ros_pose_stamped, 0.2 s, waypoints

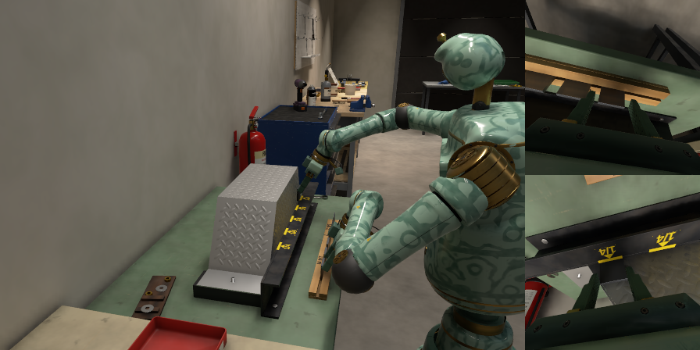R 609 -299 145, 47 8 -88, -17 99 0, 47. L 411 55 60, 45 8 -89, -17 99 1, 60. Base. Camera 152 1106 667, 39 -87 -31, -91 -40 0
right_pose: {position: {x: 0.6090, y: -0.2988, z: 0.1455}, orientation: {x: -0.082, y: 0.966, z: 0.020, w: 0.245}}
right_gripper: {position: 0.0472}
left_pose: {position: {x: 0.4105, y: 0.0552, z: 0.0604}, orientation: {x: -0.080, y: 0.968, z: 0.022, w: 0.236}}
left_gripper: {position: 0.0599}
base: {forward: 0.0000, left: 0.0000, turn_left: 0.000}

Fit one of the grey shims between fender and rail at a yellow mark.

right_pose: {position: {x: 0.6090, y: -0.2988, z: 0.1195}, orientation: {x: -0.080, y: 0.967, z: 0.019, w: 0.242}}
right_gripper: {position: 0.0372}
left_pose: {position: {x: 0.4123, y: 0.0560, z: 0.0564}, orientation: {x: -0.080, y: 0.967, z: 0.022, w: 0.239}}
base: {forward: 0.0000, left: -0.0001, turn_left: 0.000}
